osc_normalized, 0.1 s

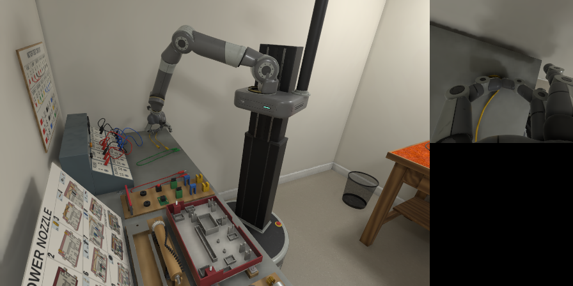R 202 -644 14, -21 -37 -91, -97 22 14, 0, tips 0 -10 159, 30 95 177, 0 7 163, -30 94 176. Base. Camera 1078 494 609, -73 -54 -43, -62 79 6

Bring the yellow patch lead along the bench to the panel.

[0.000, 0.000, 0.000, 0.000, 0.000, 0.000, 1.00, 0.000, -0.044, 0.006, 0.000, 0.069, -0.037, 0.000, 0.063, 0.019, 0.000, 0.075, -0.037, 0.000, 0.000, 0.000]
